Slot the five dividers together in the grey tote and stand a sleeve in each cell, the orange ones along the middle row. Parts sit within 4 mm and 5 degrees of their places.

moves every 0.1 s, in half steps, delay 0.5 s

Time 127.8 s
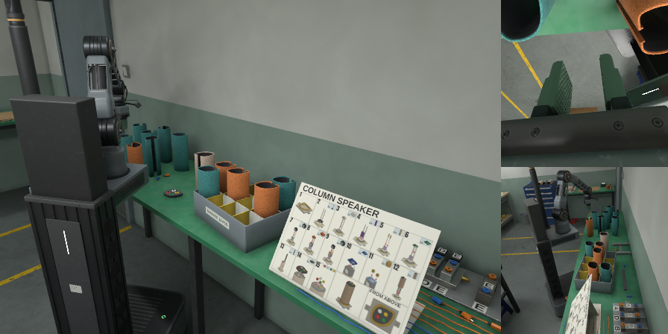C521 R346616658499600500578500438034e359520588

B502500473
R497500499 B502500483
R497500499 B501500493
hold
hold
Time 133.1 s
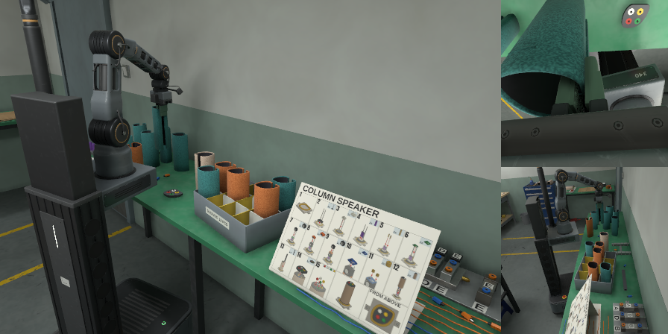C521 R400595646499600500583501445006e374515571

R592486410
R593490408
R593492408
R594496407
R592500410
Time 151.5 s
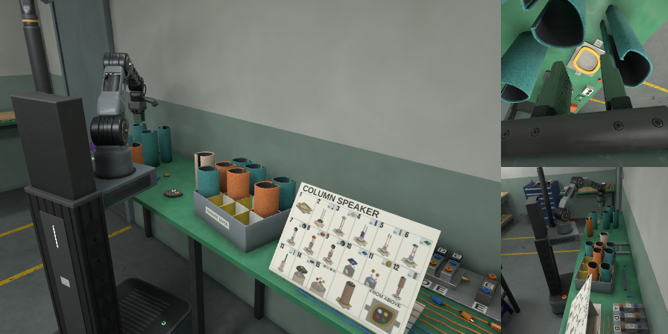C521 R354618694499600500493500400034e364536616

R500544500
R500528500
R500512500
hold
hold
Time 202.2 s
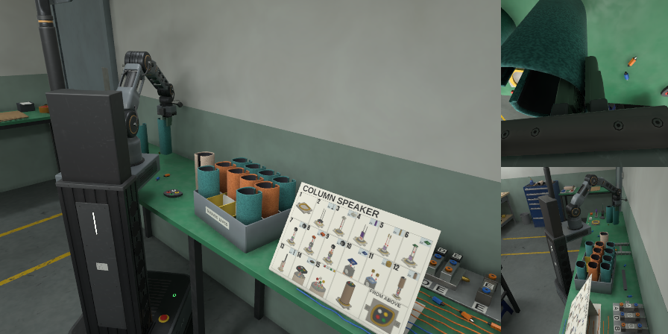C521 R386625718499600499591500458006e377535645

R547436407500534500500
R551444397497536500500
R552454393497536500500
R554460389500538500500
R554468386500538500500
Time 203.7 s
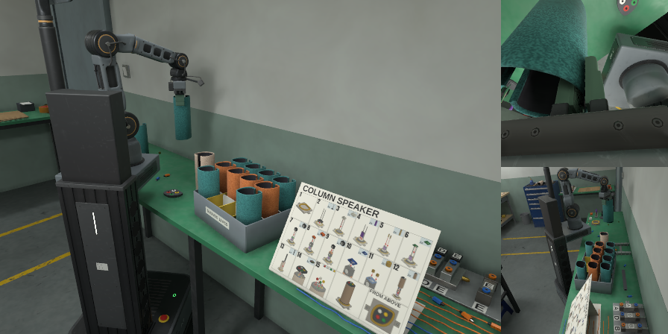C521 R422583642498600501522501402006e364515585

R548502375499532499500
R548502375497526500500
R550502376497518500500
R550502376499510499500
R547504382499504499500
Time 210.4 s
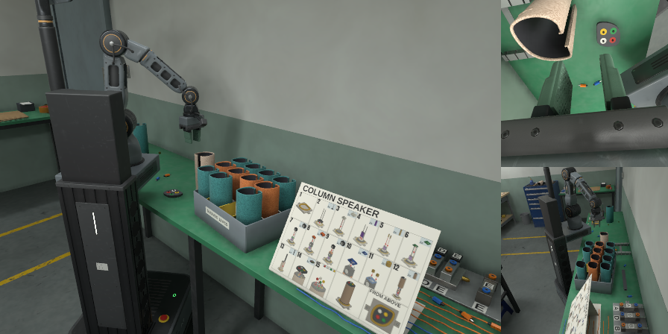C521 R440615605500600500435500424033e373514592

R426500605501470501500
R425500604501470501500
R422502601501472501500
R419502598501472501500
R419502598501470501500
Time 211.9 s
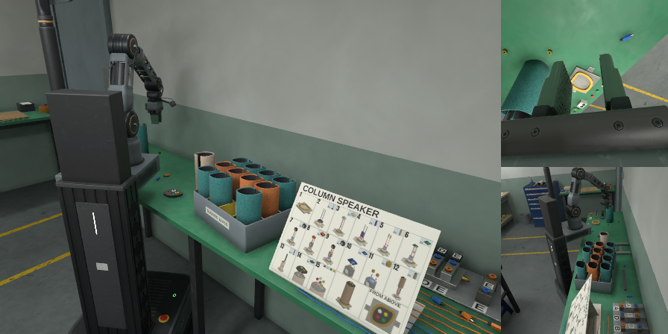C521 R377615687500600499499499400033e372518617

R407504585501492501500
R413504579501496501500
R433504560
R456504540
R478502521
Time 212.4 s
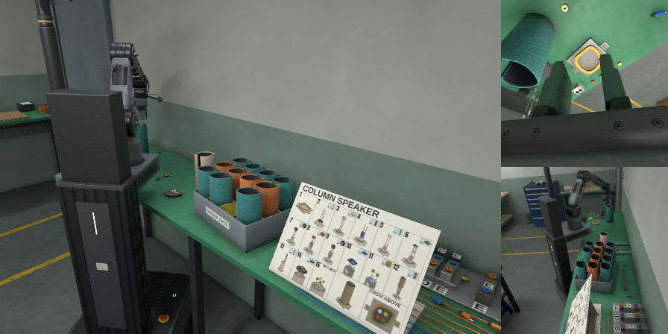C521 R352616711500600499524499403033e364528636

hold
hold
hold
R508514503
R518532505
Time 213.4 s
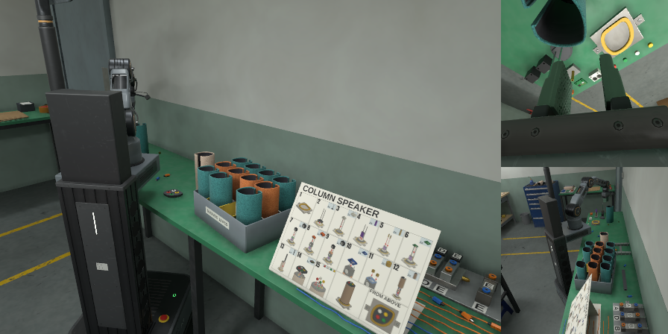C521 R332617730500600500528500404033e354544651

R500540500
R500520500
hold
hold
hold
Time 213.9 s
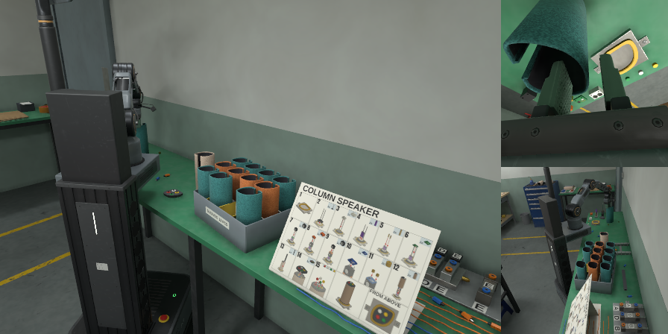C521 R338635731500600499529499404033e355550656

hold
hold
R500484500
R501464499
R504432496501502501500
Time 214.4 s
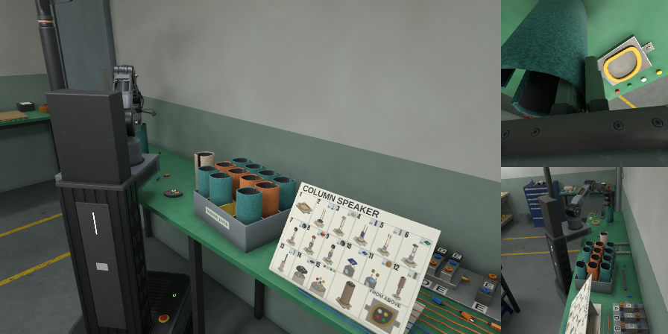C521 R338641731500600500529500404007e355552657

R509410492
R519404482500504500500
R532412469
R546422455500506500500
R556428443500508500500
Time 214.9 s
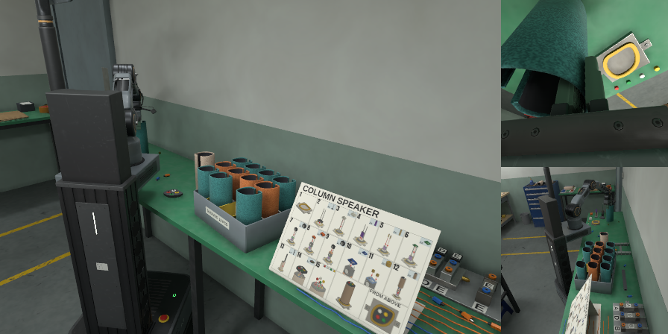C521 R338635730500600499529500404007e355550656

R566434430500510500500
R573442423499512499500
R579450418499514499500
R582458415500516500500
R582464412500518500500
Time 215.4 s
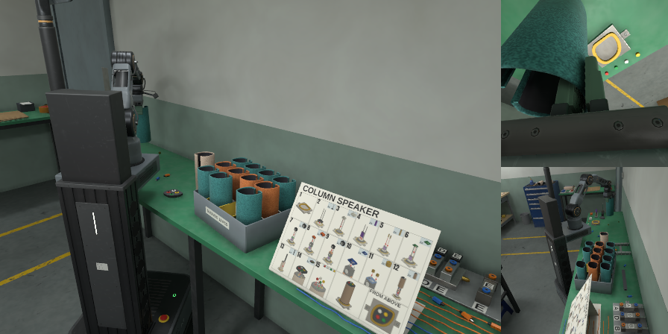C521 R346611722499600500525500403007e360536645

R583468411499518499500
R583472408497518500500
R583474408497518500500
R582478406499518499500
R582482406499516499500
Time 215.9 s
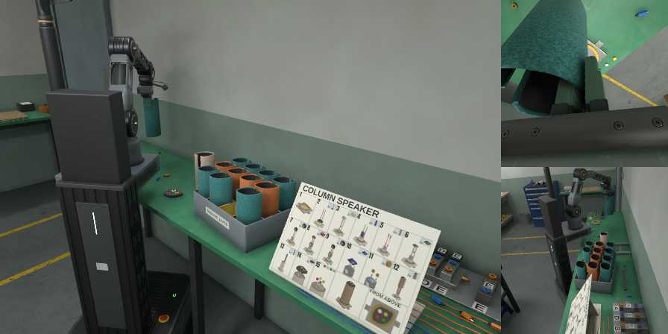C521 R367597701499600501512501401007e369520622

R582484404500516500500
R581484402500518500500
R579486401499518499500
R579488401499518499500
R578490402499518499500
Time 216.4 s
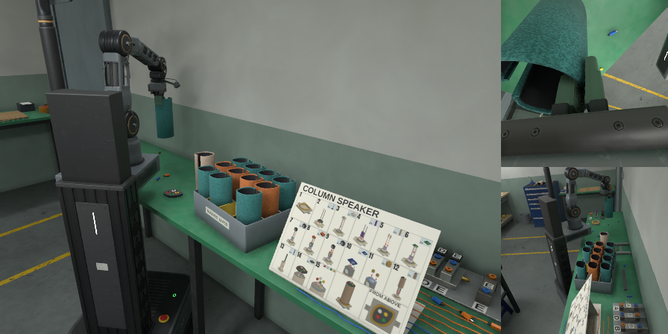C521 R390590676499600500495500400006e372514599

R575490399499518499500
R574492398499518499500
R575494396499518499500
R574494395499516499500
R572494394499516499500
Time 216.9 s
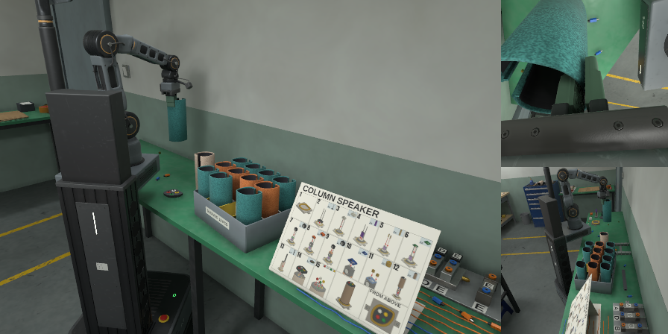C521 R412586649498600501479500402006e364515583

R568496392499518499500
R568498392499518499500
R569498391497518500500
R569498391497518500500
R567498388499518499500
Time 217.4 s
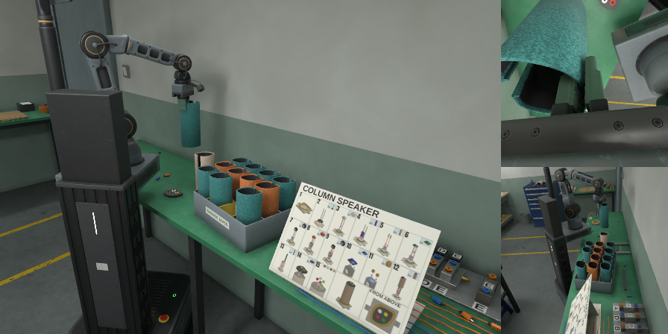C521 R431584621499600501463501407006e356516585

R564498388499516499500
R561500388499516499500
R562500386499516499500
R562500386499516499500
R561500385497514500500
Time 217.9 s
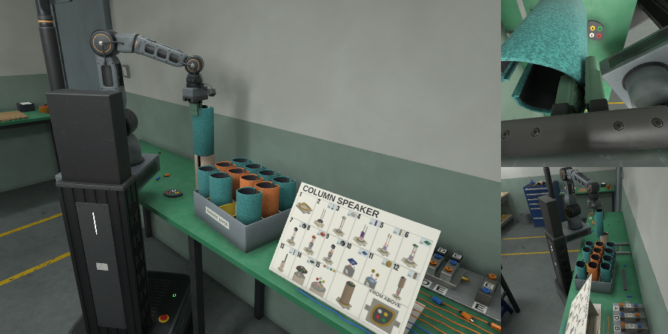C521 R450583591499600501447501415006e366514592

R560500386497510500500
R560502386500508500500
R557502386
R554504392499504499500
R541506419
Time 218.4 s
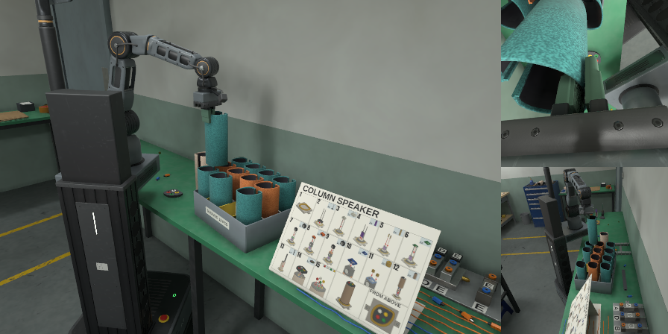C521 R466583560500600501435501424006e385516587

R528506448
R514504475
hold
hold
R500500500
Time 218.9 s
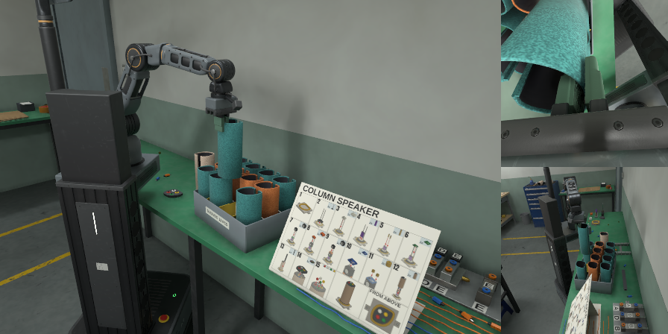C521 R481583531499600501431500428006e406525572

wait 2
R500522500501498499500
R501548499503496500500
R501584499501496501500
R500610500501496501500
R500610500
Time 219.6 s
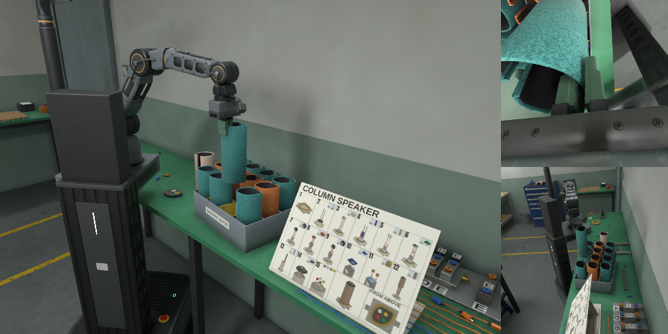C521 R484584526500600500431500428006e410529568

R500598500
R499600501
R499604501
R500600500
R500586500
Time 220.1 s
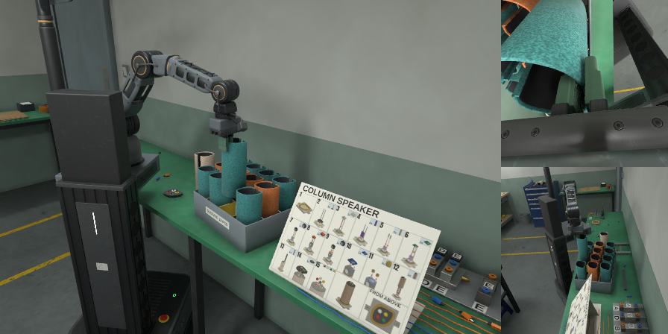C521 R484602526499600502433501426006e413532566

R500558500
R500528500500500500513
R500508500
hold
R500504500
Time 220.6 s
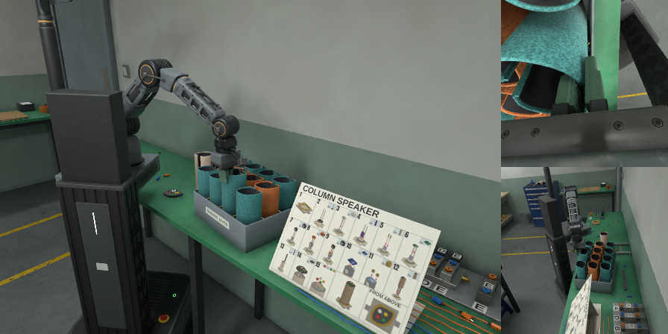C521 R484630526499600502433501426006e420539562

hold
hold
hold
hold
R497498503
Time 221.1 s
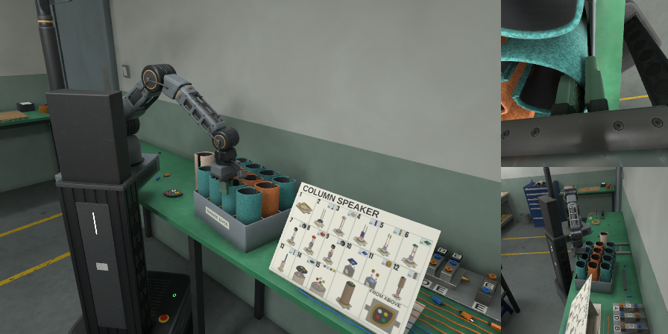C521 R484638526499600502433501426010e422542561

R496496504500500500480
hold
hold
hold
hold
hold
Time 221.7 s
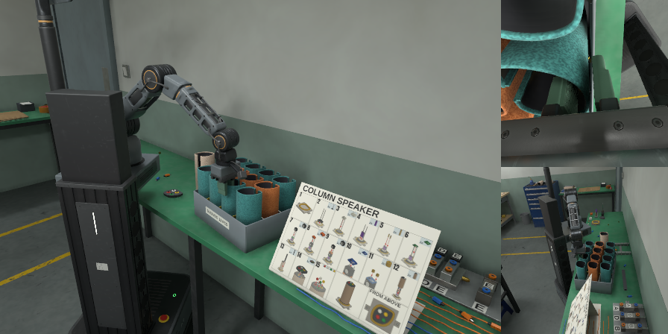C521 R483639526499600502433501426019e422542561

hold
hold
hold
hold
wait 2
R499498501
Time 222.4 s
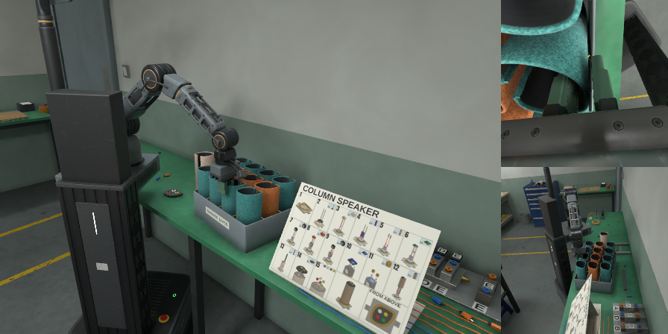C521 R483638526499600502433501426013e422542561

R499496501
R503496500
R503496497
R503498497
R503500497
R501504499
R500506500499500499513
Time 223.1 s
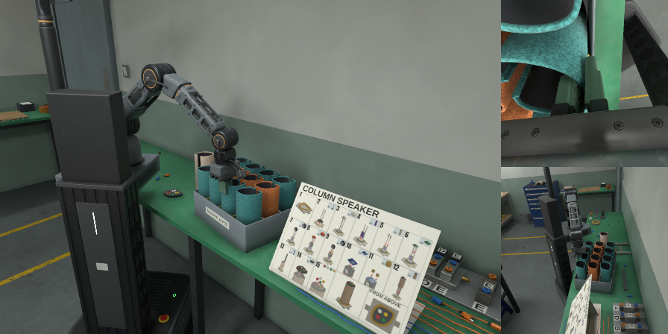C521 R483638527499600502433501426006e422542561

hold
hold
hold
hold
hold
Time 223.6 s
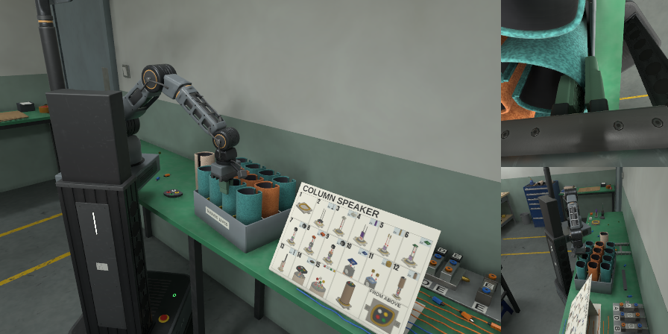C521 R484638526499600502433501426006e422542561

R500500500
hold
hold
R500478500
R499452501500500500540
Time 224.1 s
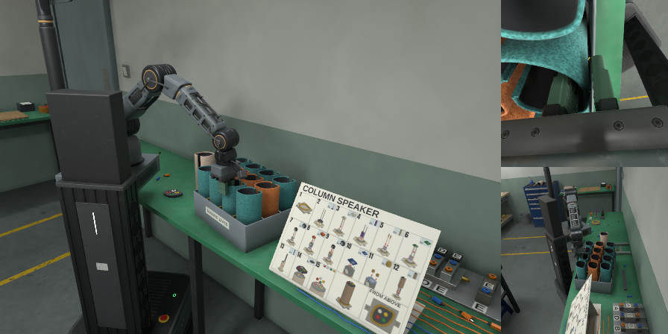C521 R484638526499600501433501426019e422542561

R491426506500500500540
R479412512501500501540
R450416529500500500540
R422430546500500500535
R404440557
R404448557
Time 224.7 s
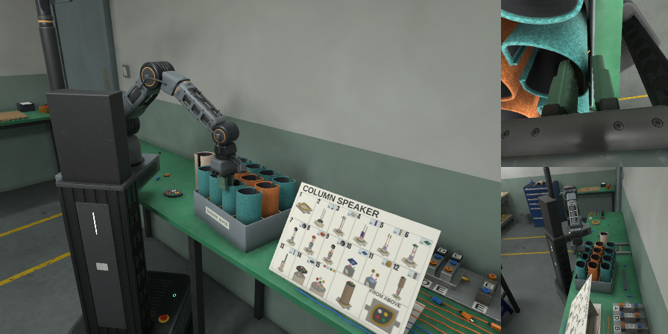C521 R483631526499600501433501426021e420540562

R423460544
R449474530
R476488515
R493498504
hold
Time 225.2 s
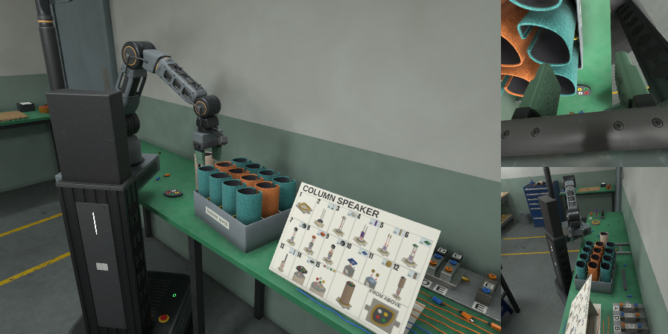C521 R465611537500600501433501426066e403524572

hold
hold
hold
hold
hold
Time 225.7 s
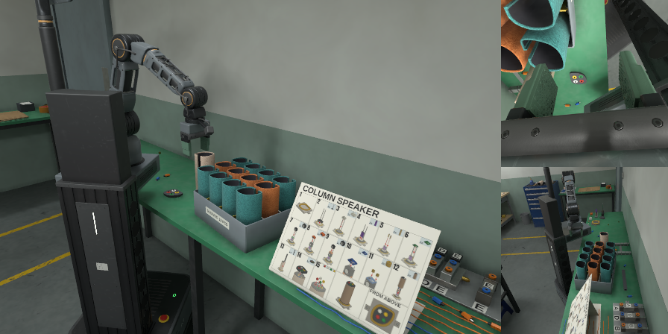C521 R456606542499600502433501426069e390518580

hold
hold
hold
hold
hold
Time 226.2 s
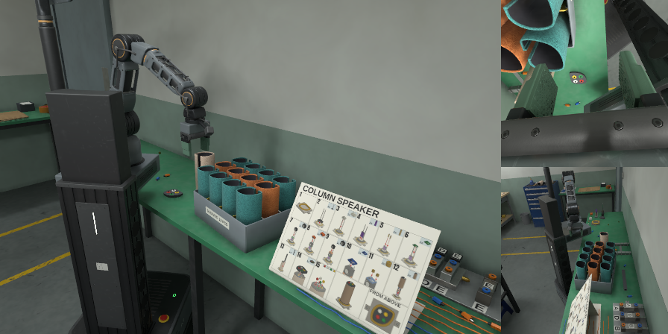C521 R456606542499600502433501426069e391518580

hold
hold
hold
hold
hold
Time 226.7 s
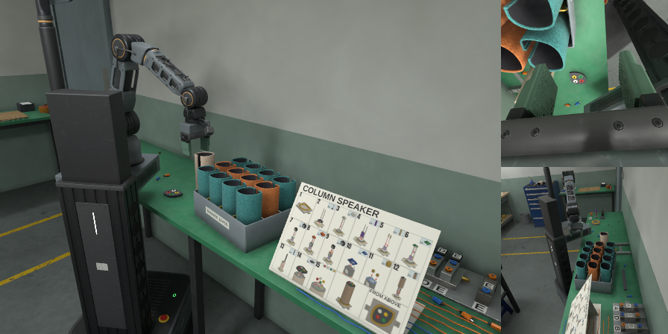C521 R456606542499600502433501426069e391518580

done
